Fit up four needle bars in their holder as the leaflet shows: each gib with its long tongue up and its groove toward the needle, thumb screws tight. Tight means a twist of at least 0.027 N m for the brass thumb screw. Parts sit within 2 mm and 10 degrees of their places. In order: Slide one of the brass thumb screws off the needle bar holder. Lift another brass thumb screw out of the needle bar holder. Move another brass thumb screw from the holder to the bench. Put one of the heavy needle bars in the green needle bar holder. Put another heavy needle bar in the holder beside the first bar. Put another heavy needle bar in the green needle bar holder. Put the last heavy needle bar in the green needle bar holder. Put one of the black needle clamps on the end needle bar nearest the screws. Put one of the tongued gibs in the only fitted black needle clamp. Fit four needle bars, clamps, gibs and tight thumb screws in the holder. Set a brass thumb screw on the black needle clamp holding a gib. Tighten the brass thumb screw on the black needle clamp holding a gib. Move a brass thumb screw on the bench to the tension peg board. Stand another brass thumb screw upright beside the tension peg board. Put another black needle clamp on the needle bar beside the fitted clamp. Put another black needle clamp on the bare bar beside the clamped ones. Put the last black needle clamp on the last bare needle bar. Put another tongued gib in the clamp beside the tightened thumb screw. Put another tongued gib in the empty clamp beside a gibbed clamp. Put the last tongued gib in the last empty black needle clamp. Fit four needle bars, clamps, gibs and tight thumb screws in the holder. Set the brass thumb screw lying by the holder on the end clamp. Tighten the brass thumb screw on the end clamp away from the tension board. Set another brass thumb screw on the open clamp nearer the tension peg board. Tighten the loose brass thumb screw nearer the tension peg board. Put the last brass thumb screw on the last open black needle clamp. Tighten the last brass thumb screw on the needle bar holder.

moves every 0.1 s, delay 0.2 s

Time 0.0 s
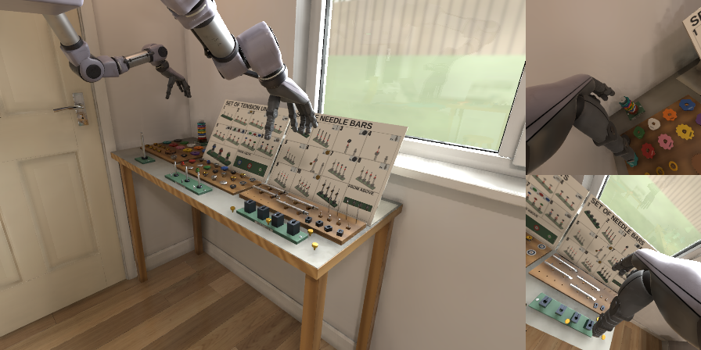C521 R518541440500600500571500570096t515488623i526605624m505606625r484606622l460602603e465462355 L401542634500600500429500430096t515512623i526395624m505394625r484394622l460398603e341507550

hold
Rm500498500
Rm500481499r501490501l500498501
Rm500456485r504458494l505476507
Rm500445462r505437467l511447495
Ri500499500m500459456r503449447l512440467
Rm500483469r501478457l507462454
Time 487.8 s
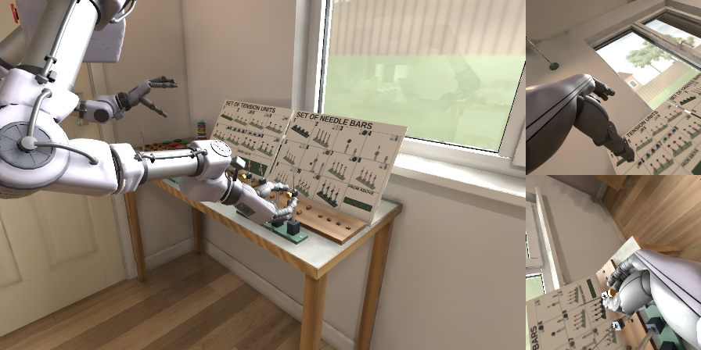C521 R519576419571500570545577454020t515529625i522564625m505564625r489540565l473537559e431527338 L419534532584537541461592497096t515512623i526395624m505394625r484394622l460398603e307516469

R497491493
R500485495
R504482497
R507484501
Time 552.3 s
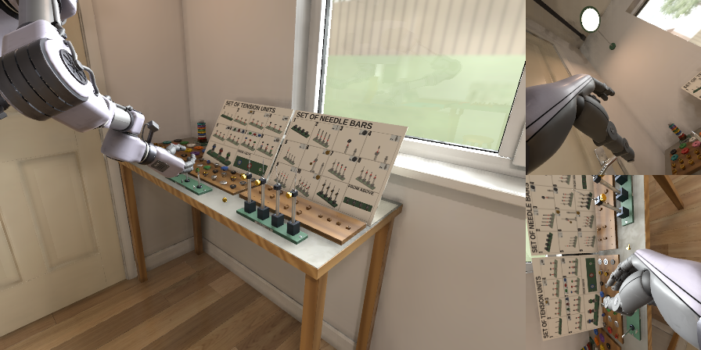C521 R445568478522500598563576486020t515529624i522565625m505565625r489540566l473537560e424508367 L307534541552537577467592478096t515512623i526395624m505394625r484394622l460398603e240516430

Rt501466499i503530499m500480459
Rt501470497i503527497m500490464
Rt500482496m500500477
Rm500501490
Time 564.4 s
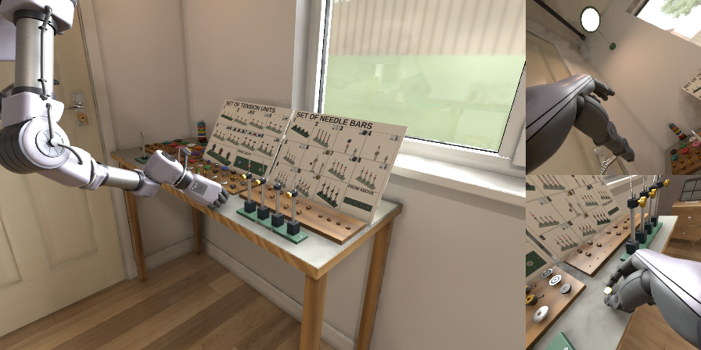C521 R470604474524571566589511456004t514533625i522561626m505544571r489540564l473538557e396539390 L307534541552537577467592478096t515512623i526395624m505394625r484394622l460398603e240516430

Rm500500502r500500501l500500501
Rt501497500m500500502r500500502l500500502
Rm500500502
hold
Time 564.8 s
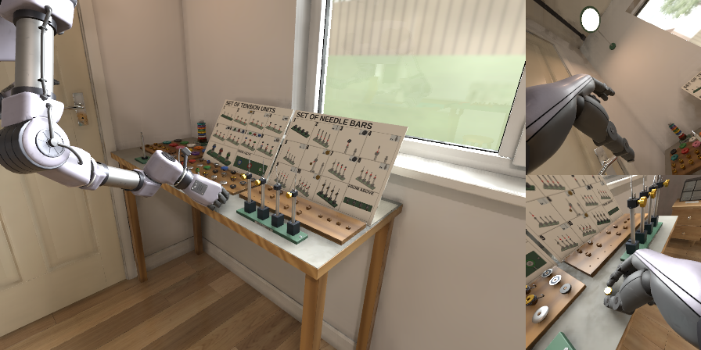C521 R470604474524571566589511456008t514530625i522564626m505544572r489540564l473538558e396539390 L307534541552537577467592478096t515512623i526395624m505394625r484394622l460398603e240516430

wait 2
R500499499
R499497499
R499495499
R499493498
R500491498
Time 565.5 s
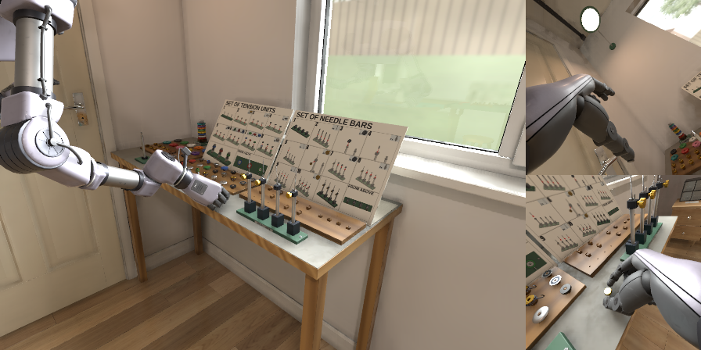C521 R470604474524571566589511456010t515529625i522564626m505544574r489541565l473538559e396539389 L307534541552537577467592478096t515512623i526395624m505394625r484394622l460398603e240516430

R500489497
R499487498
R499487498
R499489498
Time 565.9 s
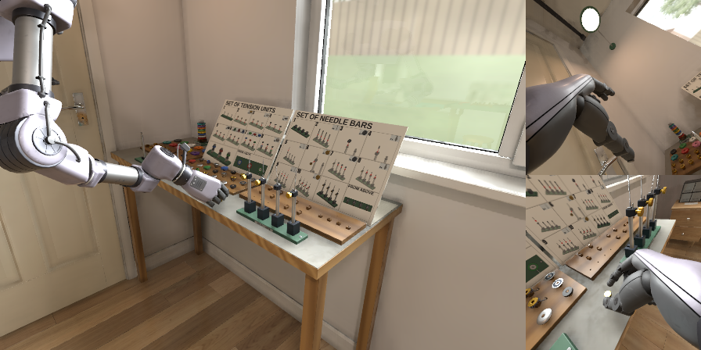C521 R470600473524571566589511456010t515529625i522564626m505544574r489541565l473538559e397537387 L307534541552537577467592478096t515512623i526395624m505394625r484394622l460398603e240516430

R500492498
R500495499
R500497500
hold
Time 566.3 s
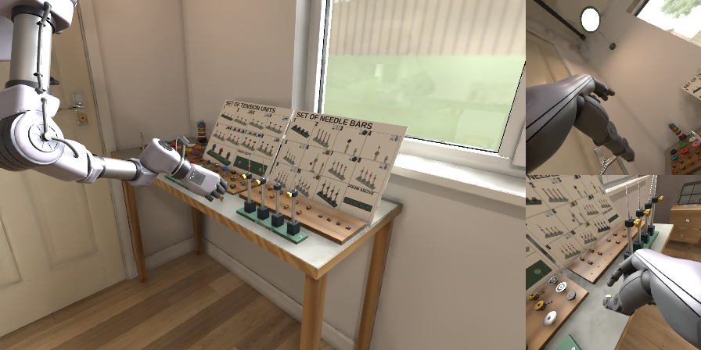C521 R470595472524571566589511456010t515529625i522564626m505544574r489541565l473538559e398536384 L307534541552537577467592478096t515512623i526395624m505394625r484394622l460398603e240516430

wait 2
Rt500499500i500502500m500500501
Rt500490502i501512502m500501512
Rt500476502i502524502m500509532
Rt500467500i503535499m500538546
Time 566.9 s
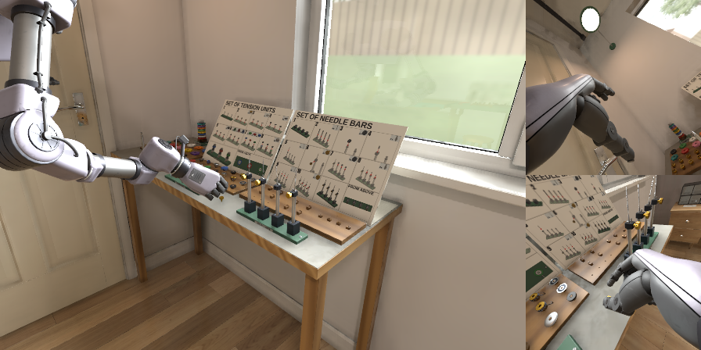C521 R470595472524571566589511456010t515529625i522565626m505544574r489541565l473538559e398535384 L307534541552537577467592478096t515512623i526395624m505394625r484394622l460398603e240516430

Rt500469497m500559537
Ri502517496m500544518
Rm500525501
Rm500511499
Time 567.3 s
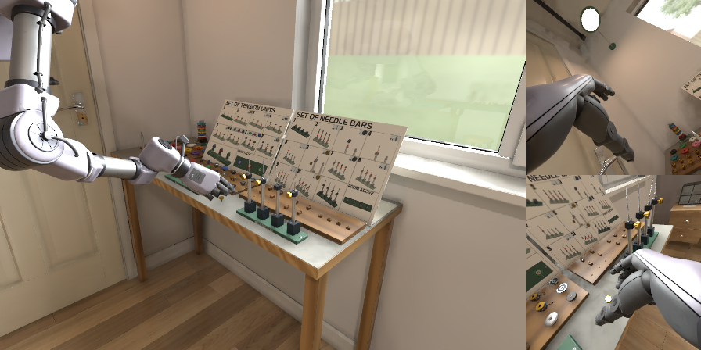C521 R470595472524571566589511456077t515497625i525599626m505578623r489541565l473538559e398535384 L307534541552537577467592478096t515512623i526395624m505394625r484394622l460398603e240516430

hold
hold
hold
R500500500498496500500t500504501i500501500m500499500
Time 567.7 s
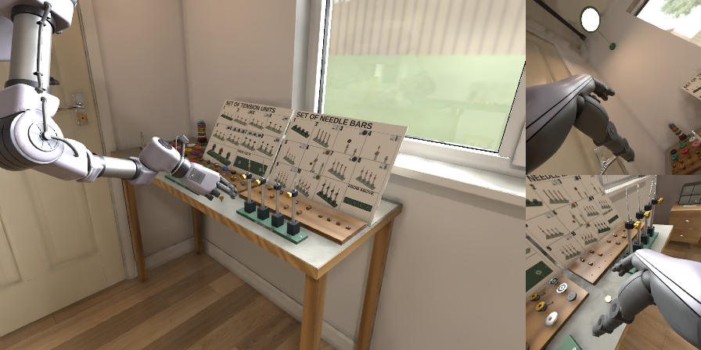C521 R470595472524571566589511456096t515488623i526603625m505605625r489541565l473538559e398535384 L307534541552537577467592478096t515512623i526395624m505394625r484394622l460398603e240516430

R500499501495492499500t500509501i500497500m500495500
R502497501491486497500t500512501i499493500m500492500
R502497503487480495500t500512501i499491500m500490500
R503497504484475494500t500511500i499490500m500490500
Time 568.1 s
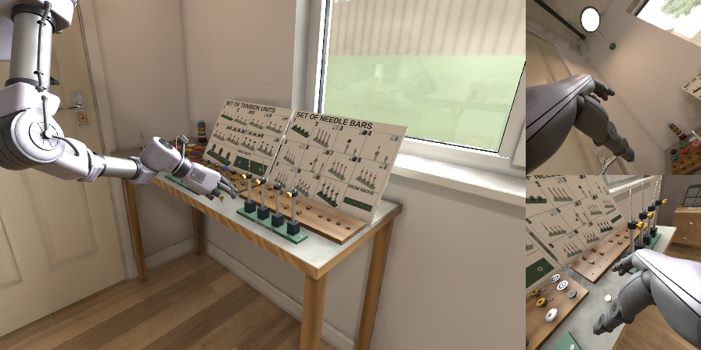C521 R470595472521573565591509460096t515492624i526602625m505604625r489541565l473538559e399534383 L307534541552537577467592478096t515512623i526395624m505394625r484394622l460398603e240516430

R503497505481471494500t500511500i499490500m500489500
R503496506479469494500t500512500i499490500m500489500
R502497507479468493500t500512500i499490500m500489500
R501498508480469493500t500511500i499489500m500489500
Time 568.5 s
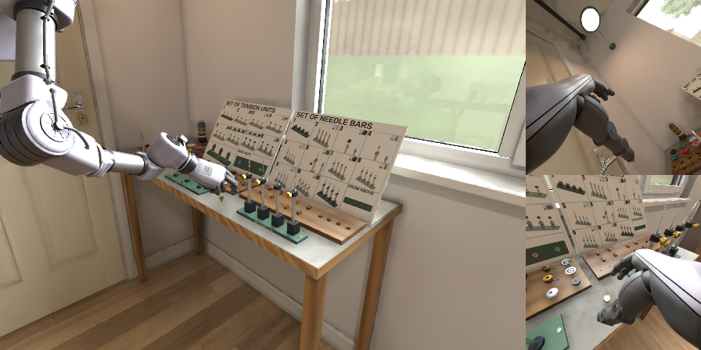C521 R470594473507585552600497493068t515507624i524589626m505591625r489541565l473538559e407531380 L307534541552537577467592478096t515512623i526395624m505394625r484394622l460398603e240516430

R501498508480469493500t500510500i499489500m500489500
R501500507481471494500t500509500i499489500m500489500
R501502506482473494500t500507500i499495500m500489500
R500505504485478495500t500502500i499494500m500495500
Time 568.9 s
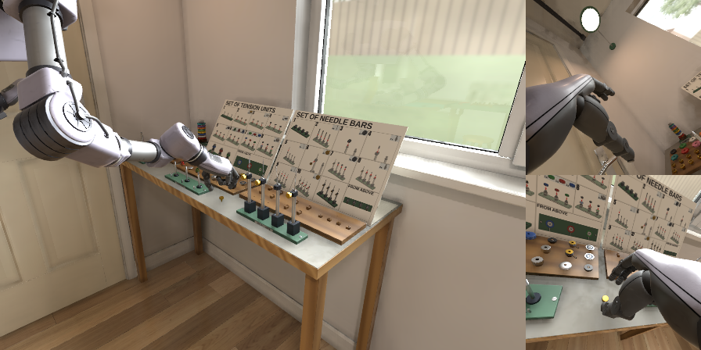C521 R470594475497597524592493539041t515521624i523576626m505577625r489541565l473538559e417528381 L307534541552537577467592478096t515512623i526395624m505394625r484394622l460398603e240516430

R500507503489483497500i500498500
R500508501494490498500t500505499i500495499m500498499
R500507500497496499500t500501500i500498500m500498500
R499504500499499500500t500502500i500498500m500499500
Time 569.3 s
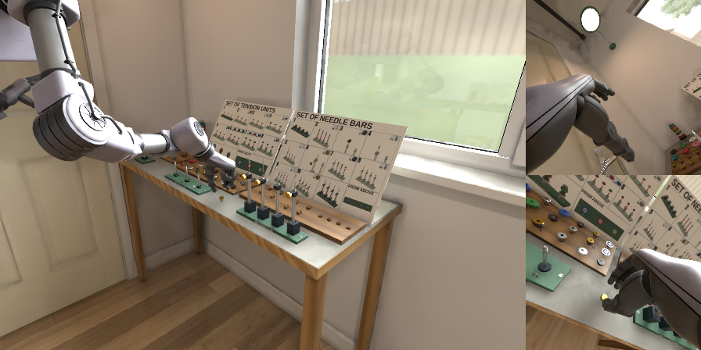C521 R471596476499600503574499568027t515526624i522568626m505568625r489541565l473538559e420530385 L307534541552537577467592478096t515512623i526395624m505394625r484394622l460398603e240516430

Rt501507498i500496499m500496499r500500499l500500499
Rt500501500i500499500m500499500r500500501l500499500
Rt500498500i500501500
Rl500500501
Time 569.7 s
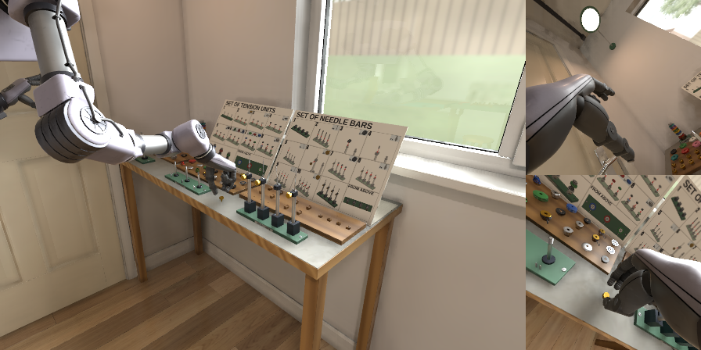C521 R471597476500600500571500570021t515530624i522565625m505566625r489541565l473538559e419531387 L307534541552537577467592478096t515512623i526395624m505394625r484394622l460398603e240516430

hold
hold
hold
hold
hold
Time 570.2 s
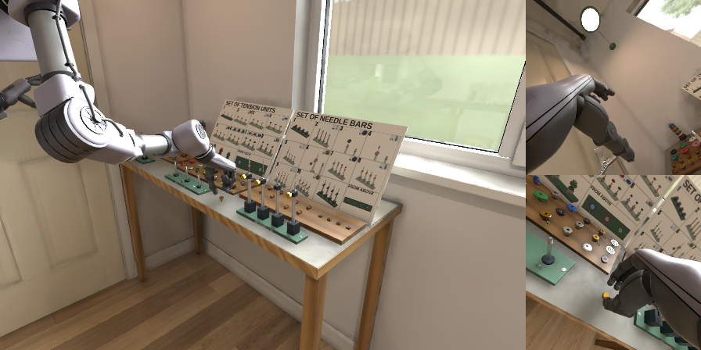C521 R471597476500600500571500570023t515528624i522566625m505565625r489541566l473538560e419531387 L307534541552537577467592478096t515512623i526395624m505394625r484394622l460398603e240516430

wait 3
R500502500
R501505500
R500508500
R500509500
R500509500
R500509500
